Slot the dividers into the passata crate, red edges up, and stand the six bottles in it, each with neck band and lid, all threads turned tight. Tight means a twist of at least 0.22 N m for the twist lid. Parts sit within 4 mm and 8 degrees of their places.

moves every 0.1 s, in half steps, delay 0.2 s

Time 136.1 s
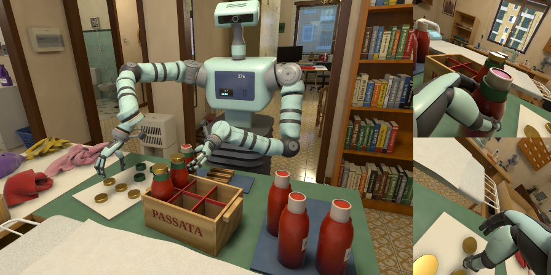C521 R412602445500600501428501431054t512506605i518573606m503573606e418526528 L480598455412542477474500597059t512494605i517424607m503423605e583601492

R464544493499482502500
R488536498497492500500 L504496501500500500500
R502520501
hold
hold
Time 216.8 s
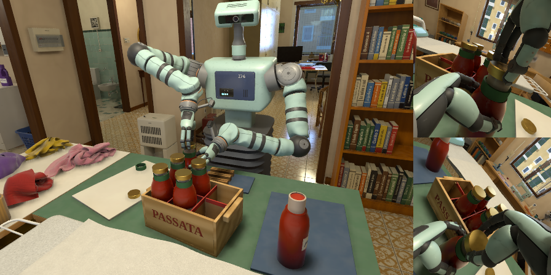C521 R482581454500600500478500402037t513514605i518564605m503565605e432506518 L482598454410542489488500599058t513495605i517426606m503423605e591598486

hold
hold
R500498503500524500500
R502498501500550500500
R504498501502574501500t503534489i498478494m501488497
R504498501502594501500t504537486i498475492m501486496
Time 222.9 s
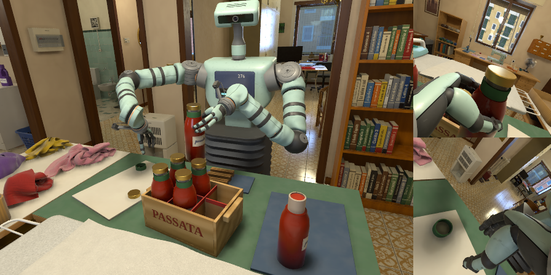C521 R433600493502600500517500598055t512506605i518573605m503573605e413534536 L490558445410542490488500599058t514496604i517426606m502424606e584588473

R474544525500466503500 L541452420e533460467
R488536511500486503500 L523466413498498499500e520462473
R498522506500496500500 L507480401e505464475
L495492394e495466478
L491504399499498502500e488472483
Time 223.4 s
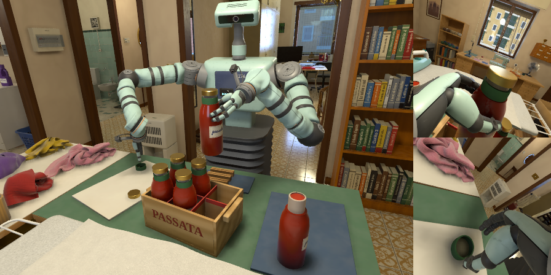C521 R422613501502600500475500597055t512506605i518573605m503573605e411535540 L502544423410543489488500599058t512496604i516426606m502424606e592576463

L492514410e485478487
L495534428e485492496
L495552449e489506504
L497564472e495518512
L500566487e498526514
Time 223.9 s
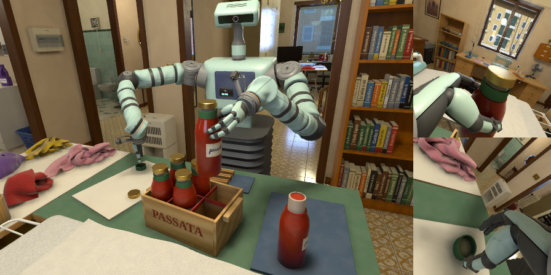C521 R422614501502600500475500597055t512506605i518573605m503573605e411535540 L499548396410542489488500599058t512495604i516426606m502424606e589569459

L500554497e500524513
L500536503e499516510
L502512504e499506504
L503500505t504462492m502514498e499500502
Le497498500
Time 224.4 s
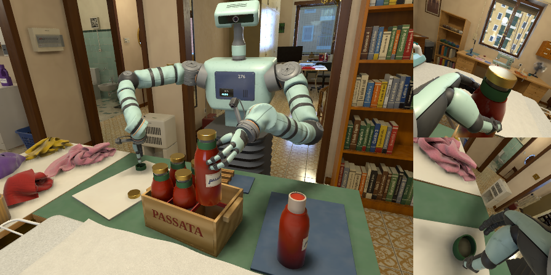C521 R422614501502600500475500597055t512506605i518573605m503573605e411535540 L499564391410542488487500599058t512495604i516426606m502424606e590575462

R502496501
hold
hold
hold
L505490504t506463492i501524497m501514498
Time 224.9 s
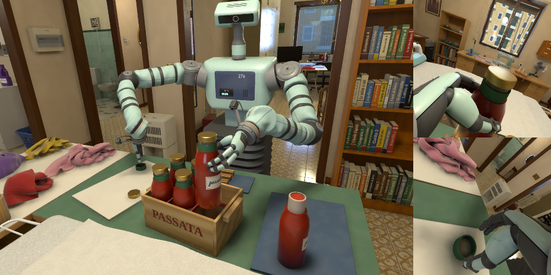C521 R422614501502600500475500597055t512506605i518573605m503573605e411535540 L499565391410542488487500599058t511495604i516426606m503423606e590575463

hold
hold
hold
L504510508
L505528509
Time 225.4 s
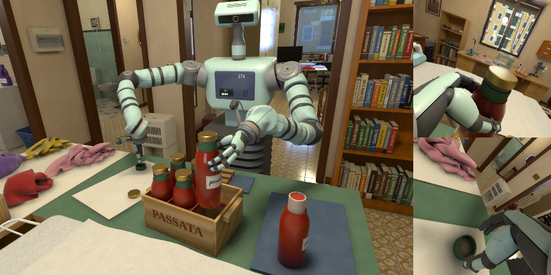C521 R422614501502600500475500597055t512506605i518573605m503573605e411535540 L499565391410542488487500599058t511495604i517426606m503423605e590575463

L504532508
L503526505
L505512504t507464492m500514498
L505500504
hold
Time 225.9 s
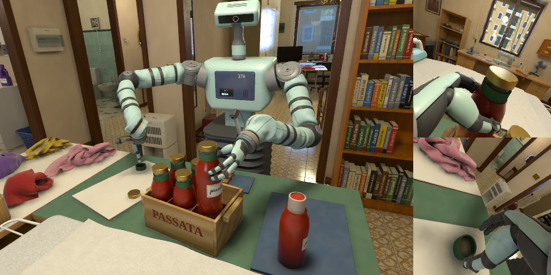C521 R422614501502600500475500597055t512506605i518573605m503573605e411535540 L499572392410542488487500599058t511495604i518426606m503423605e590579465

L502492504
L502494504
L502508501
L502524501
L502542501
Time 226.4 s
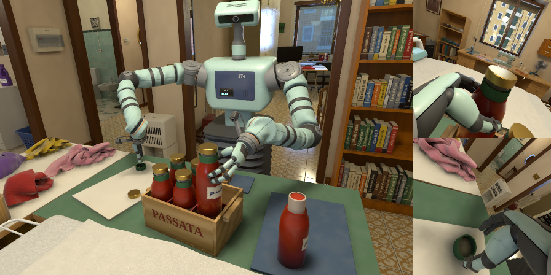C521 R422614501502600500475500597055t512506605i518573605m503573605e411535540 L499573392410542488487500599058t513496604i517426606m502423605e591580466

L502556501e498516512
L503560503e498516512
L503554503e495514512
L502540504t505464493i499523498e494508508
L502528504e493504505
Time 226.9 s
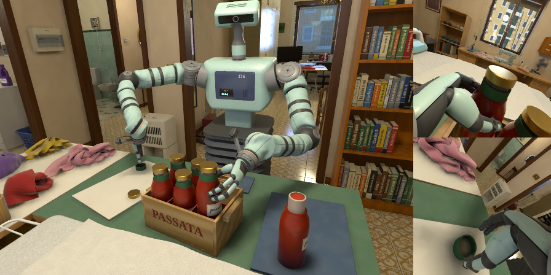C521 R422614501502600500475500597055t512506605i518573605m503573605e411536540 L499587392410542488487500599058t513496604i517426606m502424605e590584469

L503514503e496502502
L503506503t506463492i501524497e496500499
Lt506461491i501526496e496498499
hold
hold
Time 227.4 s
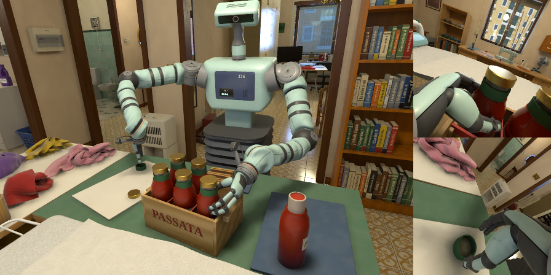C521 R422614501502600500475500597055t512506605i518573605m503573605e411535540 L499596392410542488487501599058t513495604i516426606m502424605e590586471

hold
L502496504t502479498i500513499m501507499
L501496506t499500500i500500501m500500501
Lt500501500i500499500m500499500
Lt501501500i500499500m500498500
Lt501501500i500498500m500498500
